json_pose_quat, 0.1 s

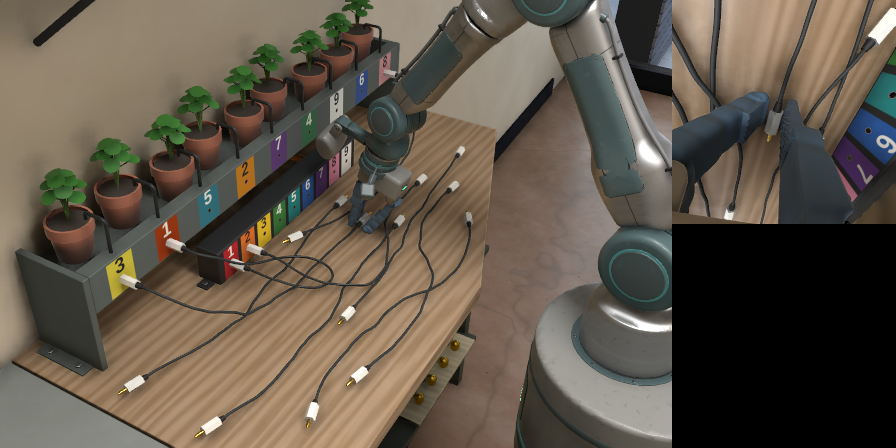R 550 -89 12, 28 -2 -96, 96 -6 28, 18. Base. Camera -8 1009 886, 39 -71 -58, -87 -49 1
{"arm": {"position": [0.550, -0.089, 0.012], "rotation": [0.104, 0.720, 0.679, 0.098], "gripper": 0.018}, "base": [0.000, 0.000, 0.000]}

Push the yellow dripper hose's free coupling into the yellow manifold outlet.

{"arm": {"position": [0.551, -0.088, 0.009], "gripper": 0.000}}
